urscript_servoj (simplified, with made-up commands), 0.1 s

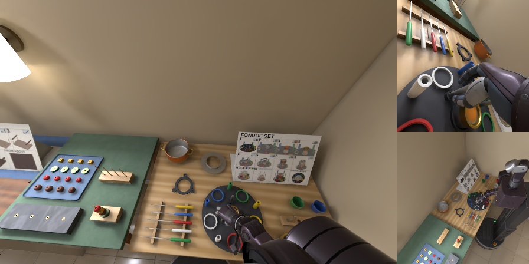R joints -36 18 -4 106 28 -29 -26, 249 -180 66, 8 -2 -100, 91 41 7, 28, tips 14 19 104, 20 59 105, 6 61 105, -8 34 52, -18 33 48. Torso joints 903. Base. Head -17 47. Camera 125 -26 824, 65 -20 -73, -29 -96 0
servoj([-0.6230, 0.3217, -0.0720, 1.8487, 0.4953, -0.5064, -0.4561])
rq_move(166)
set_thumb([0.014, 0.019, 0.104])
set_index([0.020, 0.059, 0.105])
set_middle([0.006, 0.061, 0.105])
set_ring([-0.008, 0.034, 0.052])
set_little([-0.018, 0.033, 0.048])
set_torso([0.903])
set_base([0.000, 0.000, 0.0000])
set_head([-0.2994, 0.8214])

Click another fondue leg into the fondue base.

servoj([-0.6279, 0.3243, -0.0634, 1.8761, 0.4944, -0.5361, -0.4451])
set_thumb([0.013, 0.019, 0.104])
set_middle([0.006, 0.060, 0.105])
set_ring([-0.008, 0.034, 0.053])
set_little([-0.017, 0.033, 0.049])
